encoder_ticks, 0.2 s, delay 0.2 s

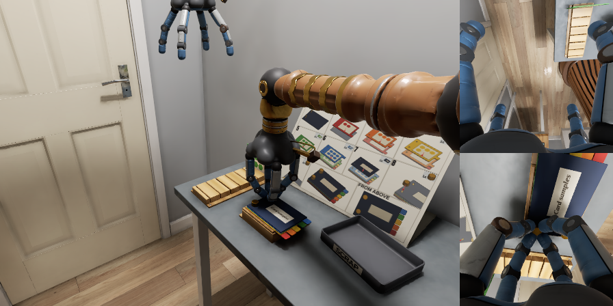R joints -3 61 -90 76 62 -83 -65, 584 219 65, 0 0 -100, -82 57 0, 12, tips 0 -16 179, 18 0 177, 0 16 179, -14 1 179. L joints 82 88 -82 102 89 -99 150, 589 583 392, -1 0 -100, 64 -77 0, 195, tips 0 110 179, 110 0 179, 0 -110 179, -110 0 179. Torso joints 452. Base. Camera 122 -224 496, 53 72 -45, 80 -60 0
2016,2747,1029,2908,2750,1102,1308,12,0,-16,179,18,0,177,0,16,179,-14,1,179,2976,3047,1117,3204,3065,927,3752,195,0,110,179,110,0,179,0,-110,179,-110,0,179,452,0,0,2048

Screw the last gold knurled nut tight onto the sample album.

2014,2695,1101,2908,2685,1053,1804,0,0,-7,175,10,0,173,0,3,173,-3,-1,173,2977,3048,1117,3204,3066,927,3752,195,0,110,179,110,0,179,0,-110,179,-110,0,179,452,0,0,2048
